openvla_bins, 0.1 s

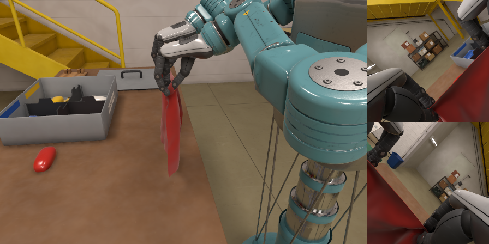R -57 -153 719, -28 86 42, -91 -11 -39, 0, tips 13 39 125, 18 50 125, 3 47 125. L -35 -77 579, -28 81 51, 96 26 12, 0, tips 14 -41 125, 23 -48 125, 3 -46 125. Base. Camera 510, 0 -88 -48

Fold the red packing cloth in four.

135 131 126 129 126 130 1 128 128 128 128 128 128 128 128 128 135 131 126 126 127 130 0 128 128 128 128 128 128 128 128 128 128 128 128
